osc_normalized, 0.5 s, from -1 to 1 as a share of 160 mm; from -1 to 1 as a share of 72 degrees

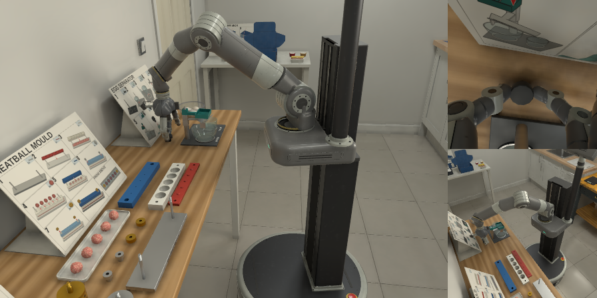R 578 -243 892, 0 0 -100, -8 -100 0, 29, tips 0 -28 175, 30 115 165, 0 24 177, -30 115 165. Base. Camera 331 1247 1556, 0 -89 -45, -100 2 -5

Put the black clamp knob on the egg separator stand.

[-0.001, 0.003, 0.129, 0.000, 0.000, 0.000, 0.82, 0.000, -0.011, 0.009, 0.000, -0.047, 0.033, 0.000, 0.030, 0.020, 0.000, -0.049, 0.033, 0.000, 0.000, 0.000]
